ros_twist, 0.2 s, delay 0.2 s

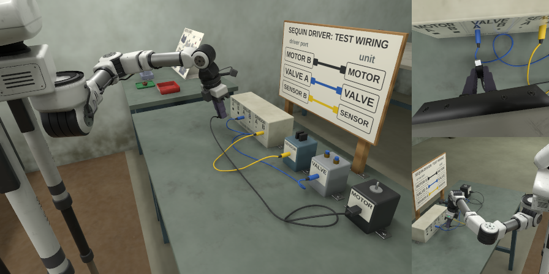R 730 61 85, 25 -1 -97, 8 -100 4, 15. Base. Camera 312 -751 484, 35 81 -48, 90 -42 -6

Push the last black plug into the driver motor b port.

twist: {linear: {x: 0.040, y: 0.001, z: -0.004}, angular: {x: 0.01, y: 0.00, z: -0.04}}
gripper: {position: 0.006}
cmd_vel: {linear: {x: 0.000, y: 0.000}, angular: {z: 0.00}}
